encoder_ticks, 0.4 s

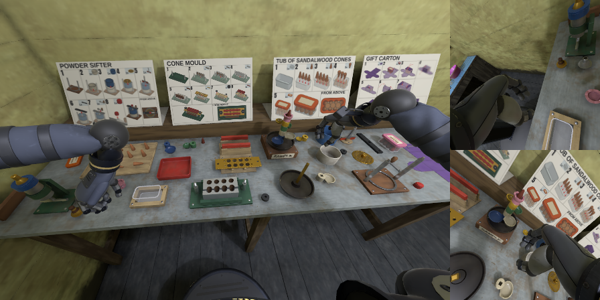R joints 48 78 -35 108 70 -71 27, 523 -422 178, 0 0 -100, 100 -1 0, 28, tips 15 26 124, 24 68 125, 6 68 125, -10 40 66, -21 39 59. L joints 112 54 -118 120 -77 109 16, 378 312 130, 7 -1 -100, 69 -72 6, 29, tips 15 -25 124, 24 -69 125, 6 -69 125, -10 -40 66, -21 -39 59. Torso joints 615. Base. Camera 131 -8 549, 71 -7 -70, -10 -100 0
2591,2939,1648,3275,2849,1235,2350,28,15,26,124,24,68,125,6,68,125,-10,40,66,-21,39,59,3325,2667,706,3413,1174,3285,2234,29,15,-25,124,24,-69,125,6,-69,125,-10,-40,66,-21,-39,59,615,0,0,2048

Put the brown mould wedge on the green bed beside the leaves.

2592,2938,1648,3275,2849,1234,2350,27,14,26,124,24,68,125,6,68,125,-10,40,66,-21,39,59,3380,2833,639,3441,948,3350,1916,29,15,-26,124,24,-69,125,6,-69,125,-10,-40,66,-22,-39,59,615,0,0,2048
